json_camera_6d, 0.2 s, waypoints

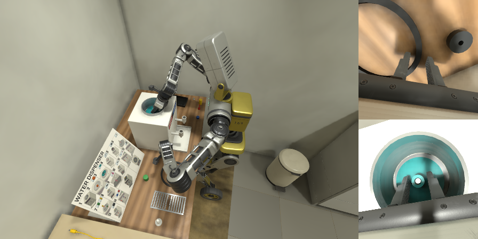R -159 -65 1085, -51 49 71, 19 -74 64, 35. L -78 283 1132, 2 65 76, -56 -62 55, 33. Base. Camera 1066, -1 -65 -76
{"right": {"position": [-0.159, -0.065, 1.085], "rotation": [-0.842, -0.457, -0.286, 0.186, -0.744, 0.642], "gripper": 0.035}, "left": {"position": [-0.078, 0.283, 1.132], "rotation": [-0.829, 0.434, -0.354, -0.560, -0.624, 0.545], "gripper": 0.033}, "base": [0.000, 0.000, 0.000]}

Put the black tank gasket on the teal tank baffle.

{"right": {"position": [-0.160, -0.071, 1.078], "rotation": [-0.839, -0.463, -0.286, 0.195, -0.746, 0.636], "gripper": 0.035}, "left": {"position": [-0.078, 0.288, 1.137], "rotation": [-0.830, 0.437, -0.346, -0.557, -0.628, 0.544], "gripper": 0.000}, "base": [0.000, 0.000, 0.001]}
